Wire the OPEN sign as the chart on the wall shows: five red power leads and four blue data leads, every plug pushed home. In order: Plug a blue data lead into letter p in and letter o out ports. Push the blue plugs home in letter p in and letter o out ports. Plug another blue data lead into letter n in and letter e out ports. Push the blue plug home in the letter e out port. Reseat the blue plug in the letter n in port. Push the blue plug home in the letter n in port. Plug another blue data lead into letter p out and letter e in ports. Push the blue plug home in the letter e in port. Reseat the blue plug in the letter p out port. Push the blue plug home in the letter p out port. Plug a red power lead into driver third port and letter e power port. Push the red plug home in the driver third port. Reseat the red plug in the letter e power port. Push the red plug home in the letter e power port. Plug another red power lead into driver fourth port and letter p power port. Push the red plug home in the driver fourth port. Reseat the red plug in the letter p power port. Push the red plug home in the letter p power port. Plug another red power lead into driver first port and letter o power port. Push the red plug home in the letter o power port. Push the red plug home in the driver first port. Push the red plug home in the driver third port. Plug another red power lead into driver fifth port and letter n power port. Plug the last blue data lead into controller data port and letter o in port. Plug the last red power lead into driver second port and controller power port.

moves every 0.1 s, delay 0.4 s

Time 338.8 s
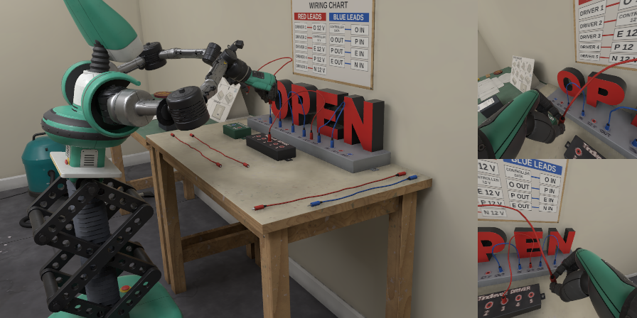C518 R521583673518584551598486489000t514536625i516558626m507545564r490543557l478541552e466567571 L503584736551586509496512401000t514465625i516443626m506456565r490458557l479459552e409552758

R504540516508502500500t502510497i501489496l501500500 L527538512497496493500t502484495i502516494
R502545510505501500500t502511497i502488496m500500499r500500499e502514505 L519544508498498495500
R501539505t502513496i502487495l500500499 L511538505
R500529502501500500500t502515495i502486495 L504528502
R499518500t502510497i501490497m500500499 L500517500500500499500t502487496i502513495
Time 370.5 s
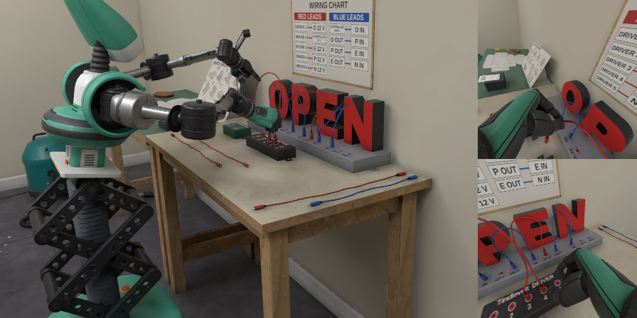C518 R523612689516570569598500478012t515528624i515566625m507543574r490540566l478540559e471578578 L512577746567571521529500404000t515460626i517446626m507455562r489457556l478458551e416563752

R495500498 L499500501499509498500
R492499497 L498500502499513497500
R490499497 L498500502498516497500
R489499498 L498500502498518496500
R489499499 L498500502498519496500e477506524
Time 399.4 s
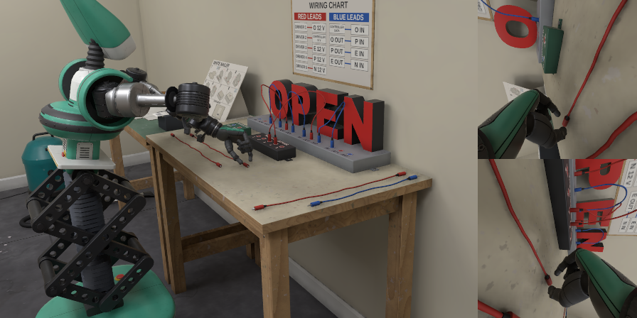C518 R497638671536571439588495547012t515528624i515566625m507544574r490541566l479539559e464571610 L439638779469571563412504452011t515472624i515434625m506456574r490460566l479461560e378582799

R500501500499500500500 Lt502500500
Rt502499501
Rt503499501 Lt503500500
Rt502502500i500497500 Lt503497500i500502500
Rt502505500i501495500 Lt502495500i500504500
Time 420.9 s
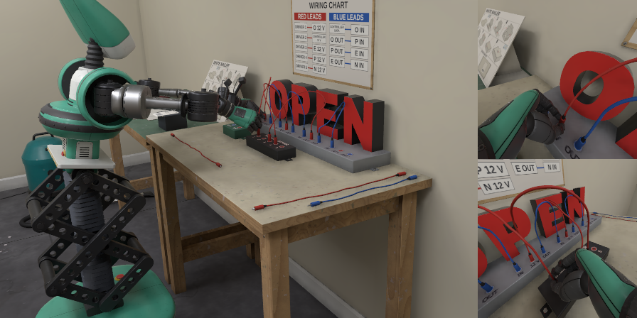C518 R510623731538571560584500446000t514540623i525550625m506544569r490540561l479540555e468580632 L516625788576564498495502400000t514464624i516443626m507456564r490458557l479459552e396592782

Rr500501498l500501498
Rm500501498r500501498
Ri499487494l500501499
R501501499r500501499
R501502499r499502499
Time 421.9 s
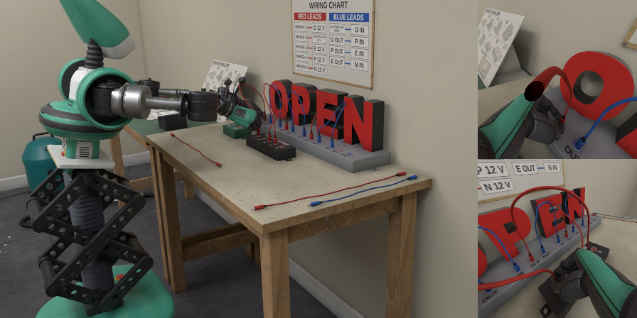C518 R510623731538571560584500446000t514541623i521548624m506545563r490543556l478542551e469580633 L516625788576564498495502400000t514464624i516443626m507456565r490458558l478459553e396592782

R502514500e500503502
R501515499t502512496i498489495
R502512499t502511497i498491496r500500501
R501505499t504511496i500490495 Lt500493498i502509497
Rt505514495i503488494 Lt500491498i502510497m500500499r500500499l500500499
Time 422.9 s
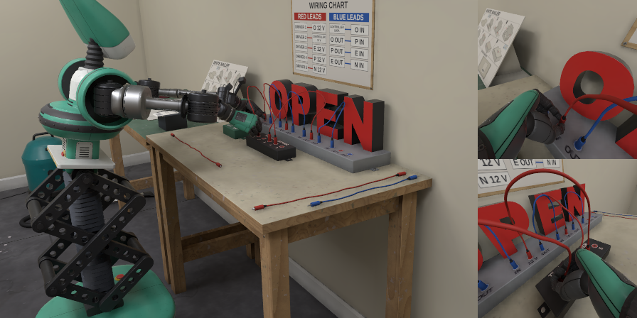C518 R511627731538571560584500446000t514542623i522547624m506545563r490543557l478542551e468581633 L516625788576564498495502400000t514464624i517443626m507456565r490458558l478459552e396592782

Ri500487494
hold
hold
hold
hold
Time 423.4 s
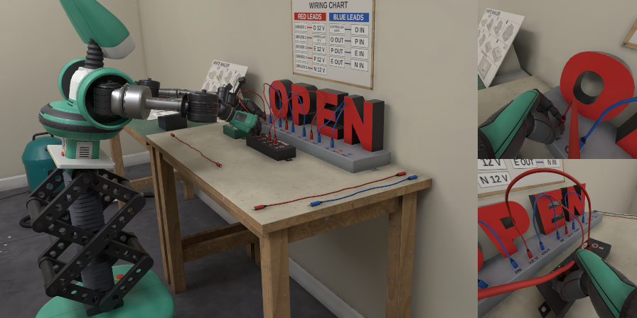C518 R511627731538571560584500446000t512543622i520548624m506545563r490543556l478542551e468581633 L516625788576564498495502400000t514464624i516443626m507456565r490458557l479459552e396592782

Ri498490495
R500501499t504511496
R500500500t503503499i497497498m500499504r500499502l500499501
R500499500t503493501i495511501m500498508r500498506l501498506
Rt503488502i495516502m500500507l501498505
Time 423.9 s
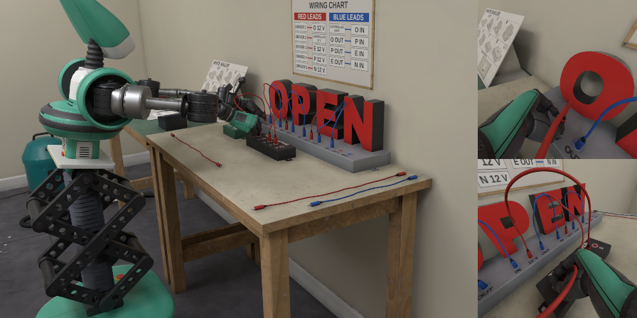C518 R511627731538571560584500446000t512543622i522546624m506545563r490543556l478542551e468581633 L516625788576564498495502400000t514464624i516443626m507456565r490458557l479459552e396592782

R500498499i496516501m500500507r500499504 Lt501493498r500500501l500500501
R499495500t501493501i497512500m500501507r500500502l500500502 Lt501491497i501508497m500500499r499500500
R499492500i497507499r500500502 Lt501490497i501510497r500500499l500500499
R498491499i498504500m499500504r500500502l500500502 Lt501494498i501506498m500499498
R498491499i499501500r500500502 Lm499500500
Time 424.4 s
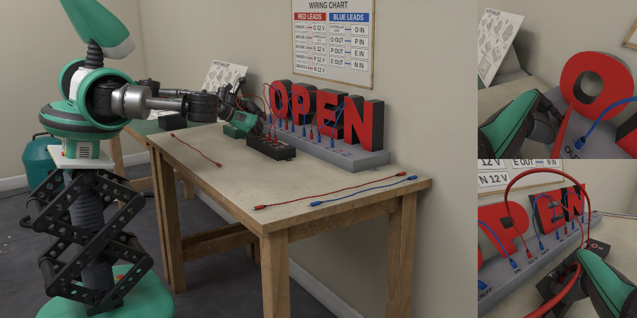C518 R511627731538571559584500446001t515535624i517559625m506544570r490541561l478540556e468581633 L516625788576564498495502400000t514464624i516443626m507456565r490458557l479459552e396592782

R499494499i500497500m500500499r500500502l500500502 Ll500500501
Ri500496500m500500498l501500501 Lr500500501
Rr500499501
Ri500498500m500500499r500499501l501499501
Rm500500499
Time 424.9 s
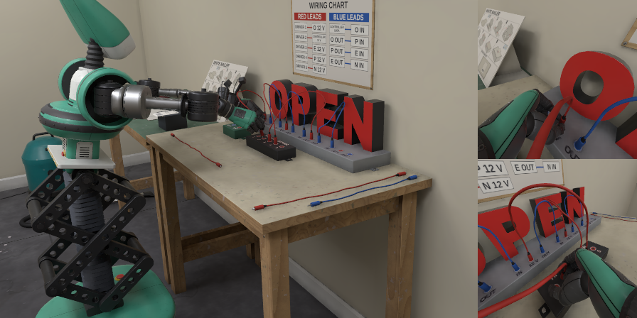C518 R510623730538571559584500446010t515530624i515568625m506544577r490541564l478540558e469580632 L516625788576564498495502400000t515464624i516443626m506455564r490458557l478459551e396592782

hold
hold
hold
hold
R500499500t500498500i500502500
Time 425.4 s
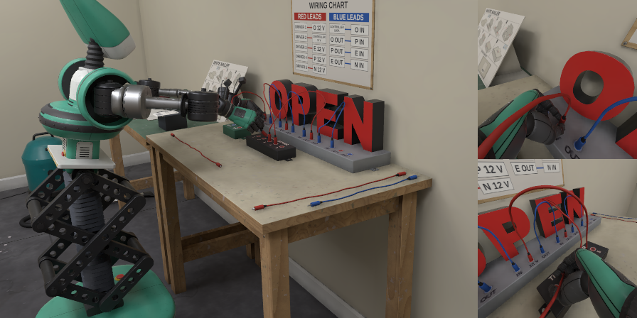C518 R510623730538571559584500446009t515530624i515564625m506544574r490540566l479539560e469580632 L516625788576564498495502400000t515464624i516443626m506456565r490458558l478459552e396592782

hold
hold
R500498499
R497495495
R494492491
R492487486
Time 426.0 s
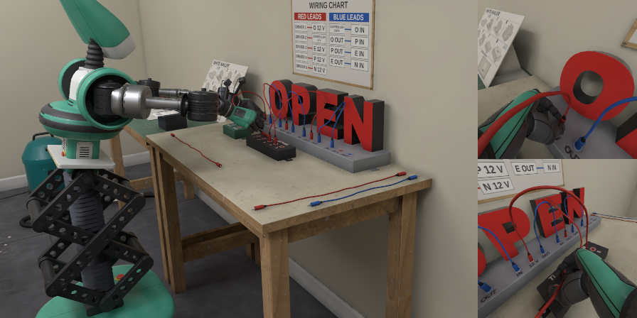C518 R510623730538571559584500446011t515529624i515565625m506544574r490540566l479539560e469580632 L516625788576564498495502400000t515464624i516443626m506456565r490458558l478459552e396592782

R490483484e499490483
R490478483e499488483
R491477485e498489484
R494483490500500500500
R497491496 Ll501500500
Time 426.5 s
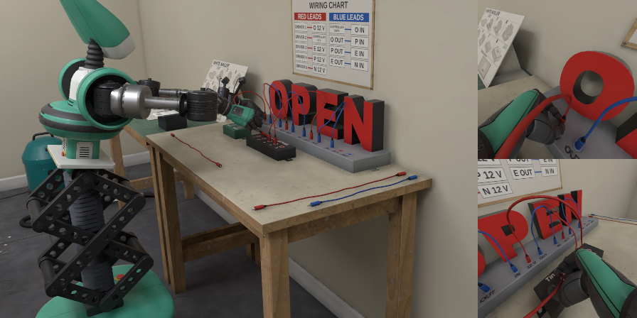C518 R508619727538571559584500446011t515528624i515565625m506544574r490540566l479539560e468578628 L516625788576564498495502400000t515464624i516443626m506456565r490458558l478459552e396592782

hold
hold
hold
Lt500493498i501507498
Lt500491498i501508498r500500499
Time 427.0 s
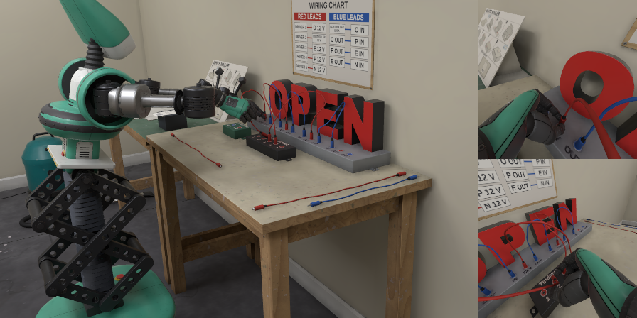C518 R503610720538571560584500446011t515528624i515565625m506544574r490540566l479539560e467574621 L516625788576564498495502400000t515464624i516443626m506456565r490458558l478459553e396592782

Lt500493498i501506498
Li501507498
hold
R499499501
R497494503
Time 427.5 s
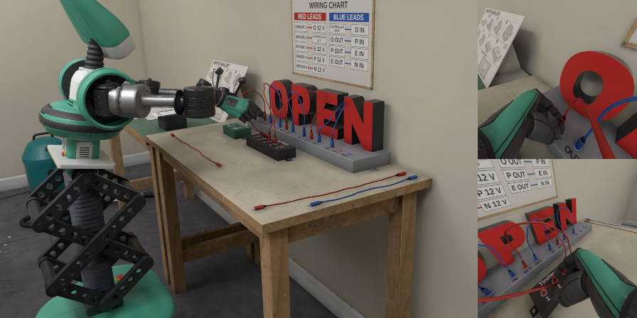C518 R503610720538571560584500446011t515528624i515565625m506544574r490540566l479539560e467574621 L516625788576564498495502400000t515464624i516443626m506456565r490458558l479459552e396592782

R495489505 Lt500492498i501509497
R494487506 Lt500493498i501507497
R494489506 Lt500494499i501507498
R496493504 Li501506498
R498497502 Lt500493498
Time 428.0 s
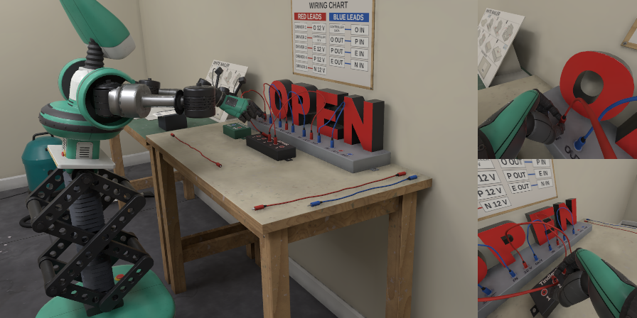C518 R503609721538571560584500446011t515528624i515565625m506544574r490540566l479539560e468574622 L516625788576564498495502400000t515464624i516443626m506456565r490458557l479459552e396592782

Lt500492497i501508497
Lt500490497i501509497m500500499l500500499
Lt501489496i502511496
Lt501491497i502509497m500499498r499499499
Lt501489496i502511496
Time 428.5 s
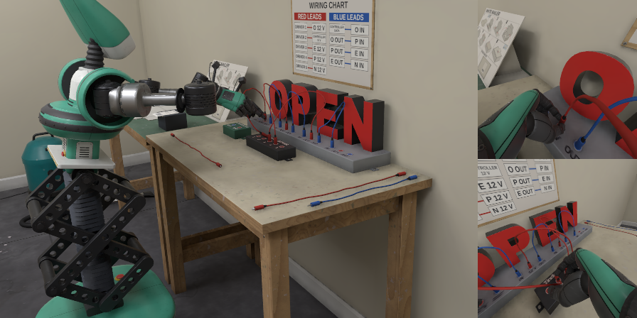C518 R500605723538571559584500446011t515528624i515565625m506544574r490540566l479539560e468572625 L516625788576564498495502400000t514464624i516443626m506456565r490458557l479459552e396592782

R498500502 Lt500493498i501507498
R496501504 Lt500494498i501506498m500501501
R497502505 Lr500501501l500500501
R499503505 Lm500501502
Li500506498
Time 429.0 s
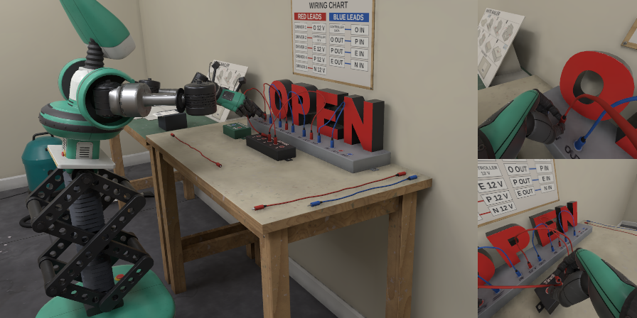C518 R500605723538571560584500446011t515528624i515565625m506544574r490540566l479539560e468572625 L516625788576564498495502400000t515464624i517443626m506455563r490457556l478459551e396592782

hold
hold
hold
R498499493
R495499485
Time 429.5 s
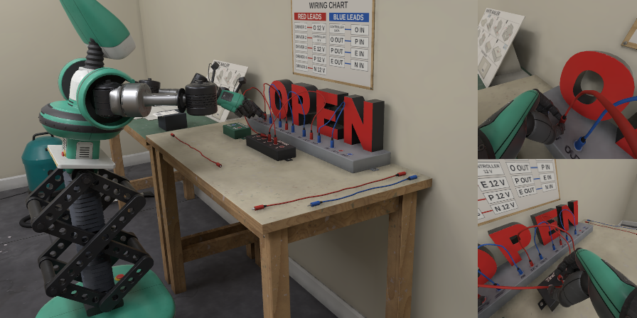C518 R499606725538571559584500446011t515528624i515565625m506544574r490540566l479539560e468573627 L516625788576564498495502400000t515464624i517443626m506456565r490458557l478459552e396592782

R491499478e496496479 Lt500493498i501507498l501500500
R487500474 Lt500494498
R488500478
R490501485
R494500491
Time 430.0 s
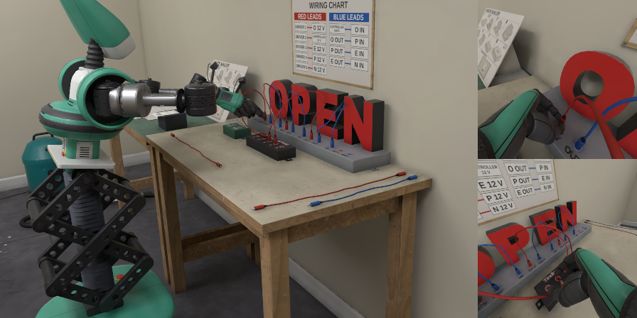C518 R498605722538571559584500446011t515528624i515565625m506544574r490540566l479539560e468573624 L516625788576564498495502400000t515464624i516443626m506456565r490458557l478459552e396592782

R497500495
hold
hold
hold
L500498500
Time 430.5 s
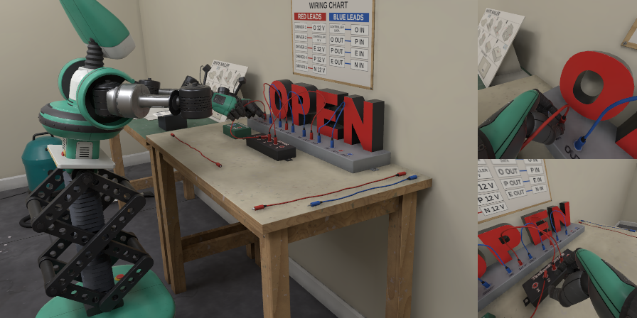C518 R493606712538571560584500446011t515528624i515565625m506544574r490540566l479539560e465572614 L516625788576564498495502400000t514464624i516443626m506456565r490458557l478459552e396592782

L498495501
L492488505500501500500
L485483510500503500500
L478486515500506500500e475491526
L475492517500507500500t502494499
L475496519499508500500i502508498
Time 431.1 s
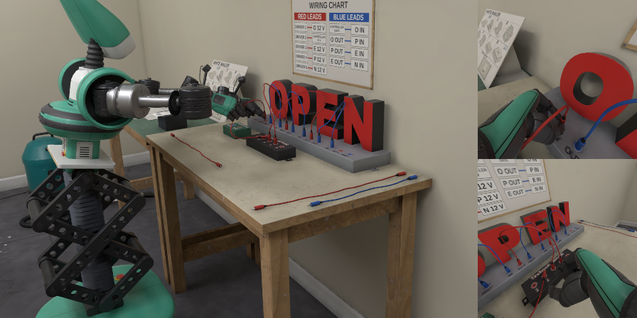C518 R493606712538571559584500446011t515528624i515565625m506544574r490540566l479539560e465572614 L516624789576565498495502400000t514464624i516443626m506456565r490458557l478459552e395591783

L475497519499509500500i501507498
L475498519500509500500t501492498i501508497
L475500520500508500500t501493498i500507497
L476502521499507500500i501506498
L478504521499506500500e473494511
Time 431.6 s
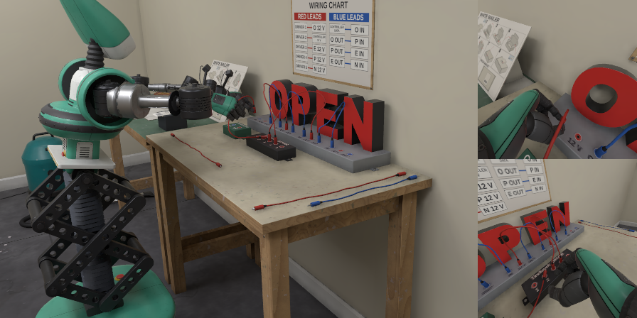C518 R492606712538571559584500446011t515528624i515565625m506544574r490540566l479539560e465573614 L504619797576564488484502401000t515465624i517443626m506456565r490458557l478459552e382589795

L483511519500504500500
L488519516
L495526510
L501528504
L505523500
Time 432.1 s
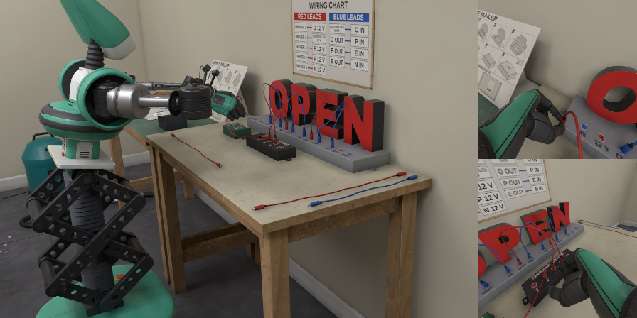C518 R492606712538571559584500446011t515528624i515565625m506544574r490540566l479539560e465573614 L491620808574564479471502404000t515465624i516443626m506456565r490458557l478459552e365587803

L507515498
L505508498500500500500i500503499
L503504498t501496499i501505499m500500499
Lt500500501i500501501m500501509r500502509l501502507
L501500500t500499501i500501501
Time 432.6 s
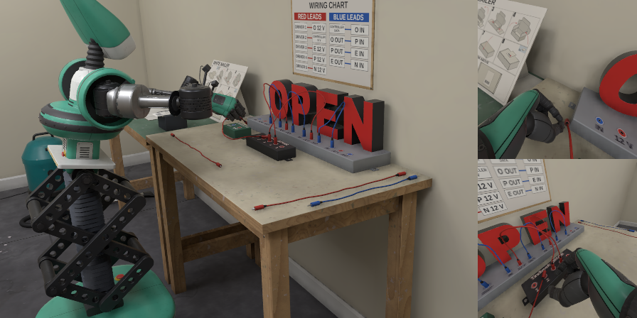C518 R492606712538571559584500446011t515528624i515565625m506544574r490540566l479539560e465573614 L491633811573565478470502405000t515460623i517448624m506456565r490458557l478459552e363591803

Lt500498501m500500508
Lt500496500r500500502l500500502
Lt500496499i500505499
Lt501490496i502511496m500500498r500499498l500500498
Lt500495498i501507498m500500497r500500497
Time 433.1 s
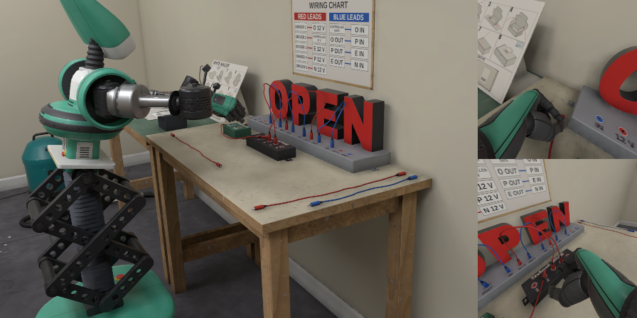C518 R492606712538571559584500446011t515528624i515565625m506544574r490540566l479539560e465573614 L492635811573564478470502405000t515461624i517448626m506457573r490460565l479461559e365593802

Lt500496499i500502499m500500497l501500497
Lr500500498l500500499
Li500501500r500499500
Lt500496499i500499500m500500501r500500501l500500501
L500500499m500500502r500500502l501500502
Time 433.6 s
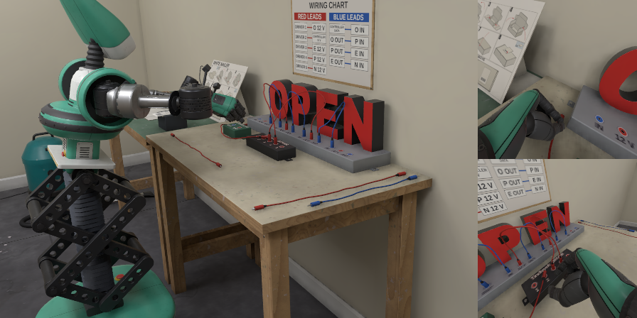C518 R492606712538571559584500446011t515528624i515565625m506544574r490540566l479539560e465573614 L492635811573564478470502405000t515461625i517451625m506456572r490460564l479461558e365593802

Lt500496499i500501500
Li500499500
Lt501496499i501500500m500500501
Lt501494498i501505498m500500499r500500499l500500499
R500500500499499500500 L499498500500501500500i501505498m500500498r500500498
R503500502496497499500 L497492500501501501500t500501500i499499500m500500499r500500499
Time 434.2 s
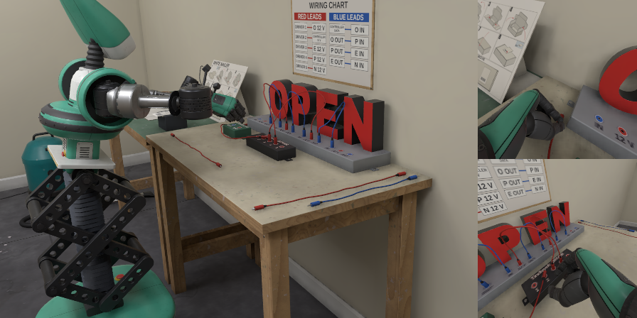C518 R492606712538571559584500446011t515528624i515565625m506544574r490540566l479539560e465573614 L492635811573564478470502405000t514461625i517450625m506456572r490460565l479461558e365593802

R505500504493494497500 L494485501503502503500t500509500i498490501m500500502r500500501l500500501
R506500505490491495500 L491479500506503505500t500513500i498486500m500500503r500500502l500500502
R506500506488490495500 L489477499507504507500r500500502
R505500507487489495500 L488477497508505508500
R503500507486489495500 L488479496509506508500
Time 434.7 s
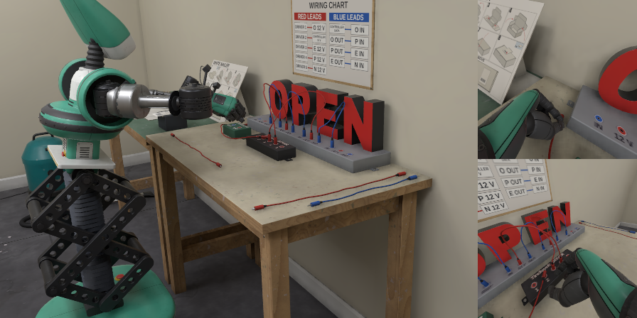C518 R493606712537572558585498448011t515528624i515565625m506544574r490540566l479539560e465572614 L492633811573565478469502405000t515459624i517448626m506456571r490460564l479461558e365592802

R502500507486489495500 L488482495510506509500
R500499507487489495500e501491505 L487484493511507510500
R500499506487489494500 L487486492511507510500
R500499505487489494500 L488487492511507510500
R499500505487489495500 L488489492511507510500
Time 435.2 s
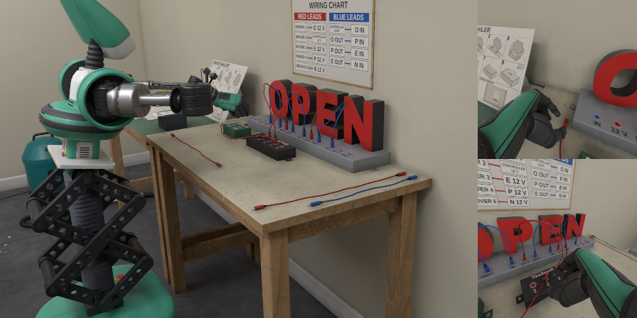C518 R496606715534581548593480468011t515528624i515565625m506544574r490540566l479539560e466570616 L485622810562576482461511409011t515472624i515434626m506456574r490460566l478461560e361585805

R499499505487489495500 L488490492511506510500e499488502
R500499504487489495500 L488492491511506510500e500488501
R501500503487489495500 L489493491511507510500
R502500502487489495500 L490493491511507510500
R502501502487489495500 L490495491511506511500
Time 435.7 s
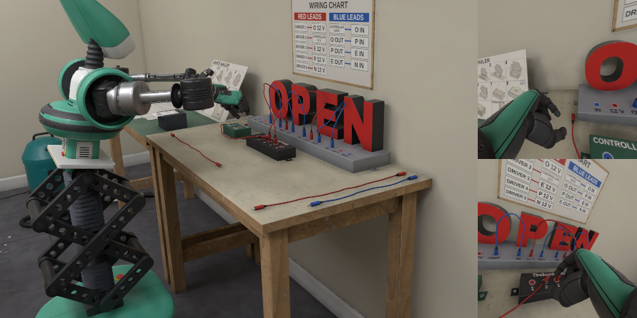C518 R496607718534588533594466494011t515528624i515565625m506544574r490540566l479539560e467567619 L478615806545589493447521418012t515472624i515434626m506456574r490460566l478461560e359579806

R503501502487489495500e500493501 L490496491511506510500
R503501503487489495500 L490496491511507509500e502493500
R504501503487489495500 L490497491510507510500
R504500503487489495500 L491495491510506510500
R504503502486489495500 L491499491510506509500
